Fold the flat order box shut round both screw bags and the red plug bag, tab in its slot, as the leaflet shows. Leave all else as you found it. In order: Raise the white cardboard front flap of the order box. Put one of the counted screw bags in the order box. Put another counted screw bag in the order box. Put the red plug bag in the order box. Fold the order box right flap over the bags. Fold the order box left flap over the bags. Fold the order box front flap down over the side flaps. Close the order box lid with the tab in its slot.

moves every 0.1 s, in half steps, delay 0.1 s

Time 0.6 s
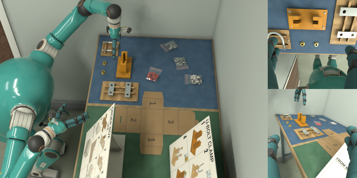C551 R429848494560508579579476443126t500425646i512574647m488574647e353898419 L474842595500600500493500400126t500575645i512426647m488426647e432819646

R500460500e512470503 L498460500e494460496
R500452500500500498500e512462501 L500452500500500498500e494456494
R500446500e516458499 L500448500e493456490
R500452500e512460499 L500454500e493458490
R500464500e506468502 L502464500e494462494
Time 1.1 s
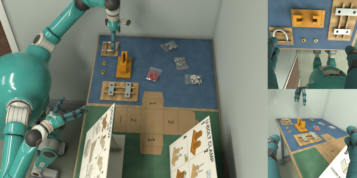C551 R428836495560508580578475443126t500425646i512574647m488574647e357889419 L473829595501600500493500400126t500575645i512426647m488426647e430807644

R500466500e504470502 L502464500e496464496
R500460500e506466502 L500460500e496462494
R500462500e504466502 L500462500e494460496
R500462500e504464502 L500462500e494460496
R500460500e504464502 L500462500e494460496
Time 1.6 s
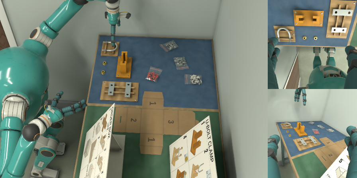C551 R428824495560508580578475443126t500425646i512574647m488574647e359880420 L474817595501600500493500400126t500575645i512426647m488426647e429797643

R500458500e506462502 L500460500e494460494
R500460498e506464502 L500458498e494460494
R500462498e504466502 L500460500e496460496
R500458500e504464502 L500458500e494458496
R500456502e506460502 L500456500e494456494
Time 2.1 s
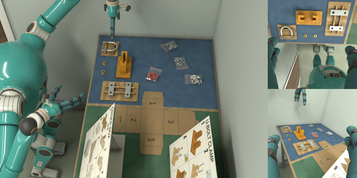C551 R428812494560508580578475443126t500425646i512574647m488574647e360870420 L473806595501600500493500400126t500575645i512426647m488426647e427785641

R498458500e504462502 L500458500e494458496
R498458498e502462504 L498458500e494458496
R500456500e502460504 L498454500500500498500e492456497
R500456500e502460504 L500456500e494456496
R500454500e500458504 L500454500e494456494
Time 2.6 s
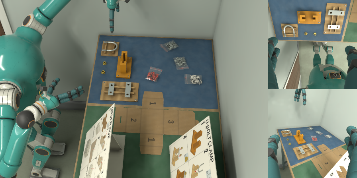C551 R428800495560508580578475443126t500425646i512574647m488574647e362859421 L473793595502600500493500400126t500575645i512426647m488426647e425773640

R500454500e500458504 L498452500e491454493
R498456500500500498500e500460506 L498454500e489456493
R498458498e498462506 L500458500e491458493
R498460500e496462506 L500460500e491460493
R500460500e497462508 L500460500e489460491
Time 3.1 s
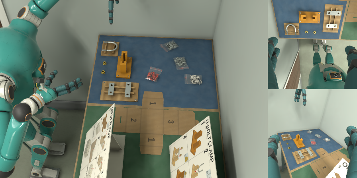C551 R428789494560507580578474443126t500425646i512574647m488574647e362847422 L473782595502600500493500400126t500575645i512426647m488426647e423761638

R502462500e495462508 L500462500e487458489
R502468500500502502500e493466511 L502468498e485462487
R502476498e489472513 L504478500e485466485
R504484500500500502500e491480513 L504488500e487476485
R506496500e497490508 L506498500500500502500e495490488
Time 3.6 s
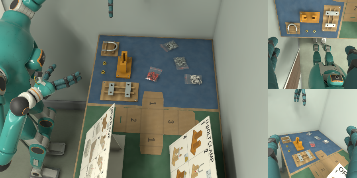C551 R428779495560507579578475443126t500425646i512574647m488574647e360838425 L473772595502600500493500400126t500575645i512426647m488426647e419750634

R506504500500500502500e502498502 L506506500
Re504500500 L504506500500500502500
hold
hold
hold
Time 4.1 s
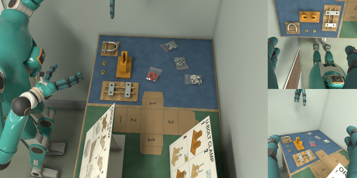C551 R429779495560508580579476443126t500425646i512574647m488574647e360837426 L475773595500600500493500400126t500575645i512426647m488426647e419749632

E500524
L500496500
hold
hold
hold
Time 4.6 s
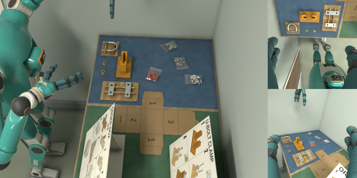C551 R429779495560508580579476443126t500425646i512574647m488574647e360837426 L474773595500600500493500400126t500575645i512426647m488426647e419749632

hold
R504504504500500506500t500506500i500494500m500494500 L502506496500502496500t500494500i500506500m500506500
R511508507505502514500t500512500i500488500m500488500 L505518492500504494500t500488500i500512500m500512500e497500512
R517514515510502521500t500511500i500489500m500489500 L513534487497506492500t500488500i500512500m500512500e495500516
R524522520510500529500t500509499i500490499m500490499 L519548483497510488500t500490500i500511500m500511500
R528526524513500535500t500507500i500489500m500489500 L521556480497512486500t500493500i500511500m500511500
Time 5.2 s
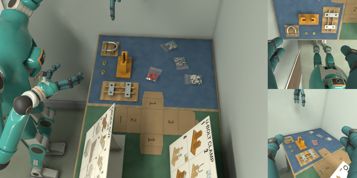C551 R431781496560511579580486442110t500436646i512563647m488563647e360835425 L476777593504600499490500401110t500564646i512437647m488437647e419749634

R530528526515502537500t500506500i500489500m500489500 L522556476497512484500t500495500i500511500m500511500
R530530526515504537500t500506500i500488500m500488500 L522558476497512484500t500495500i500511500m500511500
R530530526513504537500t500507500i500489500m500489500 L522560476497512484500t500494500i500511500m500511500
R528530528511506537500t500507500i500489500m500489500 L522558476495512484500t500492500i500511500m500511500
R526532530511506537500t500508500i500488500m500488500 L522558478495512486500t500491500i500511500m500511500
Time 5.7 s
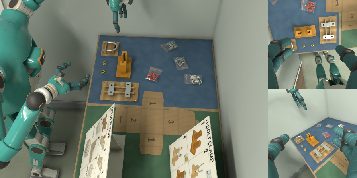C551 R439790504555521580578522441083t500446646i512546647m488546647e363828423 L483794587518598496478500402085t500555646i512453647m488453647e421755640

R524534530511506537500t500509500i500488500m500488500 L522560478497512486500t500491500i500510500m500510500
R524534530511508537500t500509500i500488500m500488500 L522560476497512484500t500491500i500505500m500505500
R524534530509510537500t500509500i500488500m500488500 L522560476497512484500t500492500i500504500m500504500
R524536530507510538500t500510500i500488500m500488500 L522560478497512484500t500491500
R523538532507512538500t500512500i500494500m500494500 L522560478497512484500t500498499i500505499m500505499
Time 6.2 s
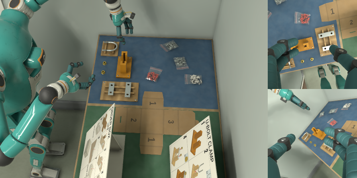C551 R446799511552532580562551440057t500457646i512531647m488531647e370820423 L489809581529595491468501405061t500543646i512465647m488465647e424763643

R521538533507512538500t500512500i500495500m500495500 L522560478495512484500t500489498i500511498m500511498
R518538531505514538500t500513500 L522560476495512486500t500497499i500502499m500502499
R518540531505516538500t500504499i500495499m500495499e542498519 L522560476497510486500t500498500i500497500m500497500
R518540531505516536500t500511496i500490497m500490497 L524558474497510486500
R516542529503518536500t500503500i500501500m500501500 L526556470497510488500
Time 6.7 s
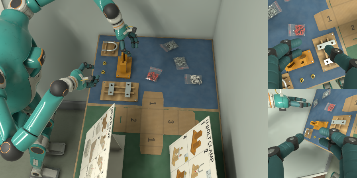C551 R452811521546547575528573437028t500475646i512520647m488520647e380817427 L496827574542589484457504410046t500533645i512470646m488470646e427771643

R516542527501520534500i500503501m500503501 L528554468497508490500
R516542527501520534500 L528554466497506490500i500499501m500499501
R514544525501522534500 L528556466497506490500
R514544523498526532500 L527556464499506490500
R512544521496526530500 L528554466499506492500
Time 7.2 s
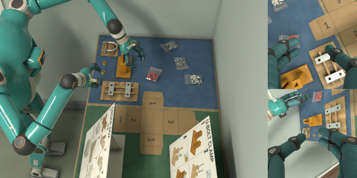C551 R456822528542560568494577436025t500478646i512520647m488520647e391817433 L503841566548585479451506413050t500534645i512467647m488467647e432781637

R511544519496526528500 L528554466497506492500
R511546517496530526500 L528554466497508490500
R511546515496532524500 L527554464497508490500
R511544511496532524500 L528554466497506490500
R513542507496532522500 L528554466497506490500
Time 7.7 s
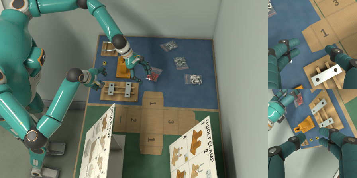C551 R460836533540574553454567442025t500478646i512520647m488520647e400818441 L512858555553580474446509417050t500534645i512467647m488467647e436793627

R512542505493534519500 L524550470499506492500
R512542501493536517500 L518548477500504494500
R512540497493538515500 L511542487498502496500
R512540495493538511500 L506538494
R513536491493538509500 L504534498500500498500
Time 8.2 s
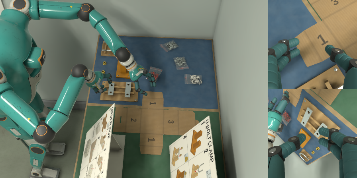C551 R463848533541584535426553459025t500478646i512520647m488520647e407820449 L518872548557577470442511419050t500534645i512467647m488467647e437804617

R513536487492538507500 L500530498
R513534485492538503500 L500524502
R515536481494540500500 L500516500
R514536479494538498500
R514538477494536496500
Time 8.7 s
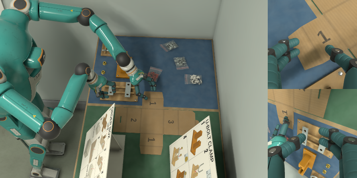C551 R467858529546588513413548486025t500478646i512520647m488520647e410824455 L518879547557576470443512419050t500534645i512467647m488467647e436809615

R515544483494528496500
R515550487496520496500
R514556493498512498500
R512556497
R510544499
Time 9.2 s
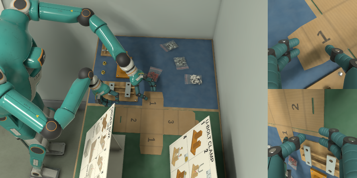C551 R471871524550587498413550505025t500478646i512520647m488520647e410831459 L518879547557576470443512419050t500534645i512467647m488467647e436809615

R506528500
R502512500
hold
hold
R498506496 L500506496
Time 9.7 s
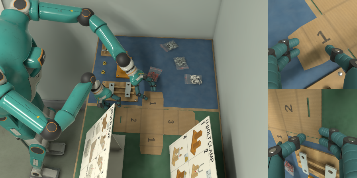C551 R473878524550587498413550505025t500478646i512520647m488520647e409834460 L518879547557576470443512419050t500534645i512467647m488467647e436809615

R496512494 L499510492
R493516492 L497516490
R493518490 L497518492
R496518494 L498518494
R498516498 L500514498
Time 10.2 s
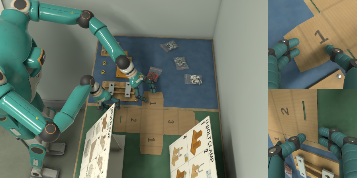C551 R471882523550587498413550505025t500478646i512520647m488520647e407835458 L518882545557576470442512419050t500534645i512467647m488467647e436811613

R498512500 L500512500
R500508500
L500514502
Lt500501501m500501500
Ri500503501m500503501
Ri500504501 Lt500502501
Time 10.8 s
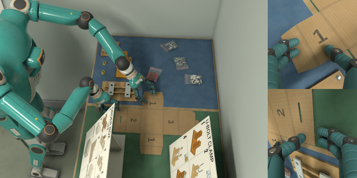C551 R471884522550587498413550505023t500478646i512518646m488518646e406836458 L518883545558576470442512419050t500533645i512467647m488466647e435812612

Rm500504501
R504504500i500505501
R506502500i500506502m500505501 Lt500503501m500502500
R508502499m500505501 L502516502
R510502499i500506502m500505501 L500518502
R514502499 Lt500503501
R516502499 Lm500502499
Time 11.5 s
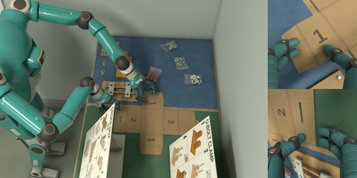C551 R471883522550587498413550505025t500478646i512520646m488521646e406836458 L518883545558576469442511419050t500533645i512467647m488466647e435812612

R516504497
R516504497m500502501 Lt500504501m500503499
R512504497m500501501 Lm500503500
R510504499
Ri500503501
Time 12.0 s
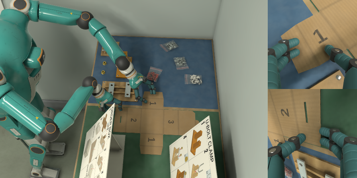C551 R474883522550587498413550505027t500478646i512521647m488522647e407835459 L518883545558576469442511419049t500533645i512467647m488467646e435812612

Rm500500501
Ri500502501 Lm500502501
Lt500505502
L500520500
R506504498
hold
R510504497i500501501 L500524500m500501500
Rm500500499 Lt500505500
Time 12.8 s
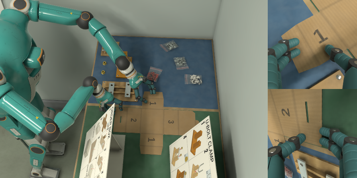C551 R475883522550587498413550505026t500478646i512522647m488521647e407835459 L518883545558576469442511419049t500534646i512467647m488468647e435812612

R512506497 L500526500m500501500
Rm500498499 Lm500500501
Ri500499500 Lm500500501
hold
Rm500497500 Lm500499501
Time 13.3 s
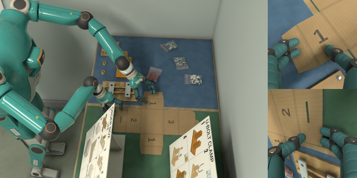C551 R475883522549587498413549505027t500478646i512522647m488522647e408835460 L518883545558575470443511419050t500534645i512467647m488468646e435813612

Ri500498500m500496500
R510504497
R510502497
R510500497i500498500m500496499
R508496499i500497500m500495499 Lm500498501
R508490499
R508482499m500494499
R510476499i500496499 Lt500505502
R512472499
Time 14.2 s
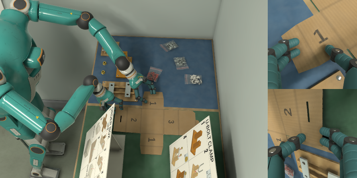C551 R475880522549587498413549505027t500478646i512522647m488522647e408834459 L518883545558576470443512419050t500534645i512467647m488468647e435812612

R514468499i500496499m500494498
R516468499m500493498 Lt500506501m500498500
R518468499i500496499
R520470498i500496499
R520470498
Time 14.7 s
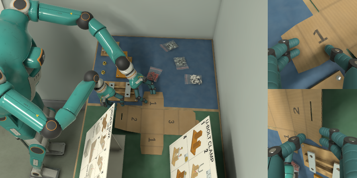C551 R477872522549587498413549505026t500478646i512521647m488521647e410830459 L518883545558575469443511419049t500533646i512467647m488467646e435812612

R518476499i500496499 Lt500507501
R516486499m500494498 Lm500498501
R512492499i500497499
Ri500498499 Lt500507501
Rm500497499
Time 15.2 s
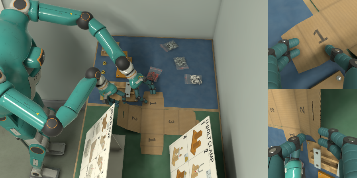C551 R480867522549587498413549505023t500478646i512519646m488518646e412827460 L518883545558575469443511419050t500534645i512467647m488467646e435813612

Rm500498500
R508502499
R512496499i500500501m500499500
R518486499i500501501m500499500 Lt500507501m500497501
R526476498i500502501m500498500
R532470500 Lt500508501
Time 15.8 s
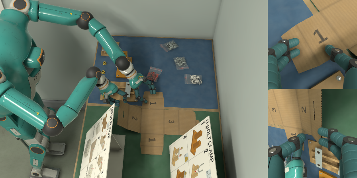C551 R480866522550587498413550505024t500478646i512518646m488520646e413826460 L518883545558575469443511419050t500534645i512467647m488467646e435813612

R534468499m500501500
R536470497i500501500
R540474497m500502501
R542478497
R544482497 Lm500496502
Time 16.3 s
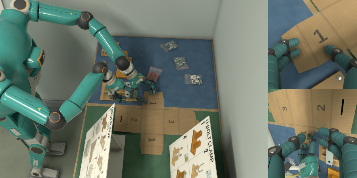C551 R490856521550587497413550505024t500478646i512520647m488519646e417820464 L518883545558575469443511419050t500534645i512467647m488468646e435812612

R546486497 Lt500507501
R546490497
R546494497
R540500497 Lm500495501
R530502498
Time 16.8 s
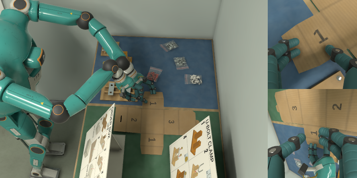C551 R501852521550587498413550505025t500478646i512520647m488520647e420816470 L518883545558575470443512419050t500534645i512467647m488468647e435812612

R512502497
R494504500 Lm500495501
R474508502 Lt500506501
R460510501
R454512501 Lm500495501
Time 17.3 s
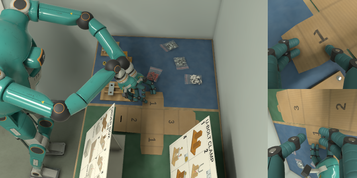C551 R502853521550587498413550505025t500478646i512520647m488520647e420816471 L518883545558575470443511419050t500534645i512467647m488468647e435812612

R454512501
R452508502 Lm500495501
R454500503
R464496503
R476494502
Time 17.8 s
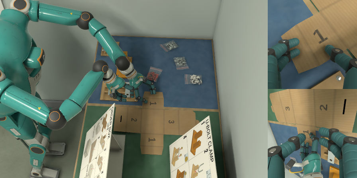C551 R488854521550586497414550505025t500478646i512520647m488520647e416819463 L518883545558575470443511419050t500534645i512467647m488467646e435812612

R490498501
Lm500494501
R502502500
hold
R502504500
R490516501
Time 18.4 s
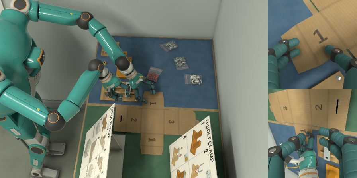C551 R484853521550587497414550505025t500478646i512520647m488520647e416819462 L518883545558575470443511419050t500533645i512467647m488467646e435812612

R472530502
R456548501
R450564502
R464576501
R482582501 Lm500495502
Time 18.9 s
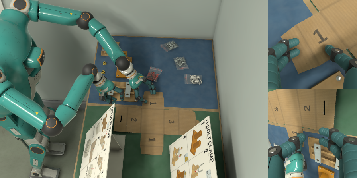C551 R477861522550587497414550505025t500478646i512520647m488520647e412825458 L518883545558575470443511419050t500533645i512467647m488467646e435812612

R494576500
R502566500
R508544499
R512526499
R514512499 Lm500495501
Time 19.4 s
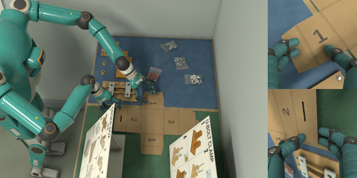C551 R473880522550587498413550505025t500478646i512520647m488520647e407835458 L518883545558575470443512419050t500533645i512467647m488467647e435812612

R514504499
R514500499
R512498499 Lt500507502
R512494499m500499499
R512492499
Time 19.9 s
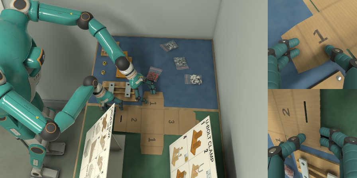C551 R475882522550587498413550505027t500478646i512522647m488522647e408835459 L518883545558575470443512419050t500533645i512467647m488467647e435812612

R510488499m500497499
R510484497i500497500m500496499
R510482499i500496499m500495499
R512480499i500495499 Lt500508501
R512482499m500494499
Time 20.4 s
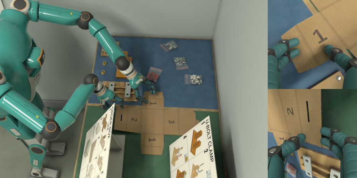C551 R476878522549587498413549505028t500478646i512523647m488523647e409833459 L518883545558575469443511419050t500533646i512467647m488467647e435812612

R512486497i500495499
Ri500495499m500494499
R508500499 Lm500496501
Rm500494499 Lt500508500m500496500
hold
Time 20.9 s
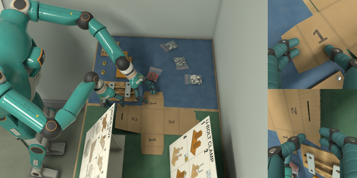C551 R477874522549587498413549505026t500478646i512521647m488521647e410831459 L518883545558575469443511419050t500533646i512467647m488467647e435813612

R508500499500500498500
R510492499500500494500
R514482499499500492500
R520468498499500488500 Lm500497501
R526460498499502486500
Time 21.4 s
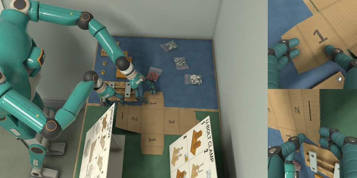C551 R478871522553585498415553504025t500478646i512520646m488520647e410830459 L518883545558575470443511419050t500534645i512467647m488467646e435813612

R532460498499502490500i500497500 Lt500507502
R538462497500500494500 Lm500497502
R542464497500500496500
R544470497m500499500
R548474496i500501500m500501500
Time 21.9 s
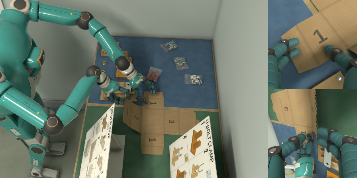C551 R485860522558581497419558505022t500478646i512518646m488517646e413825460 L518883545558575470443511419050t500534645i512467647m488467647e435813612

R550478496i500503500
R550484496502500502500m500502500
R552488496500500504500
R554494496500500504500m500501500
R554496496500500504500m500501500
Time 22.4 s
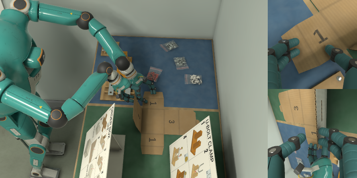C551 R500854521557582497418557505024t500478646i512520646m488519646e418820466 L518883545558575470443511419050t500534645i512467647m488467647e435812612

R546500497500500504500 Lm500496501
R534502497500500502500m500501501
R514504499
R492506499
R470508500 Lt500506501
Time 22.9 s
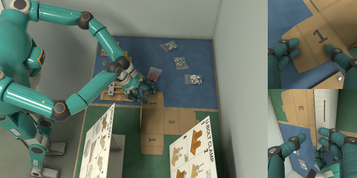C551 R507854520555584497416555505025t500478646i512520646m488521647e421817473 L518883545558575470443511419050t500534645i512467647m488467647e435812612

R456510501
R450512502 Lm500496500
R450516502500500502500
R450518504 Lm500497500
R450516504
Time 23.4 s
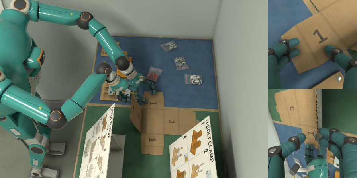C551 R494857521555584497416555505026t500478646i512520646m488521647e417820465 L518883545558575469443511419050t500533645i512467647m488466646e435812612

R452508504
R458500503500500502500
R468494502500500504500 Lt500507501
R480492502500500504500 Lm500498501
R492496501
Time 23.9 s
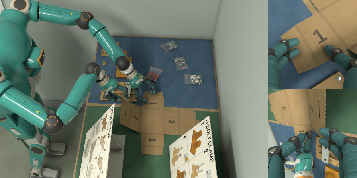C551 R482857522554584498416554505025t500478646i512520646m488521647e414823460 L518883545558575469443511419050t500533645i512467647m488466646e435813612

hold
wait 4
R504504500
R506504500
Lm500498502
hold
